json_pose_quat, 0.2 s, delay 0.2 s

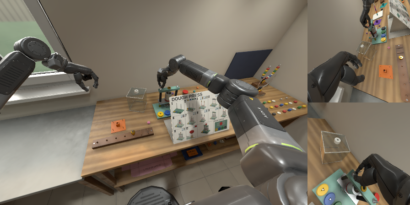R 664 -236 222, 0 -1 -100, 94 34 -1, 3, tips 15 34 124, 16 60 125, 7 44 66, -10 42 59, -22 41 53. L 587 176 333, 0 0 -100, -58 82 0, 27, tips 15 -26 125, 24 -68 125, 6 -68 125, -10 -40 66, -21 -39 59. Base. Head -15 42. Camera 78 -22 633, 71 -19 -68, -26 -97 0
{"right": {"position": [0.664, -0.236, 0.222], "rotation": [0.000, 0.573, 0.819, -0.003], "gripper": 0.003, "thumb": [0.015, 0.034, 0.124], "index": [0.016, 0.060, 0.125], "middle": [0.007, 0.044, 0.066], "ring": [-0.010, 0.042, 0.059], "little": [-0.022, 0.041, 0.053]}, "left": {"position": [0.587, 0.176, 0.333], "rotation": [0.001, 0.302, -0.953, 0.001], "gripper": 0.027, "thumb": [0.015, -0.026, 0.125], "index": [0.024, -0.068, 0.125], "middle": [0.006, -0.068, 0.125], "ring": [-0.010, -0.040, 0.066], "little": [-0.021, -0.039, 0.059]}, "base": [0.000, 0.000, 0.000], "head": [-0.261, 0.734]}

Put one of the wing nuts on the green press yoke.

{"right": {"position": [0.664, -0.236, 0.213], "gripper": 0.000, "thumb": [0.016, 0.039, 0.123], "index": [0.016, 0.054, 0.124]}, "left": {"index": [0.024, -0.067, 0.125], "little": [-0.022, -0.039, 0.059]}}
